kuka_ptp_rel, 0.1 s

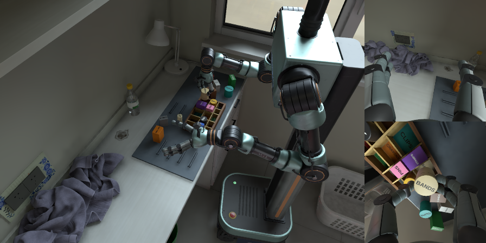R joints -1 11 108 11 -107 48, 406 -288 131, 0 -1 -100, 71 -70 0, 38, tips 0 -28 145, 12 28 147, -12 27 147. L joints -29 6 138 -3 -30 98, 481 247 354, 98 0 -19, 0 -100 0, 126, tips 0 75 145, 12 -74 147, -12 -74 147. Torso joints 851. Base. Camera 302 916 1210, 13 -66 -74, -98 -18 -1

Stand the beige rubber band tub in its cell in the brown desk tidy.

R: PTP_REL {A1 -0.24, A2 -0.20, A3 -1.43, A4 -0.07, A5 1.70, A6 -0.28}
R: GRIP(23.0)
L: PTP_REL {A1 0.00, A2 0.04, A3 -0.01, A4 -0.02, A5 0.01, A6 0.06}
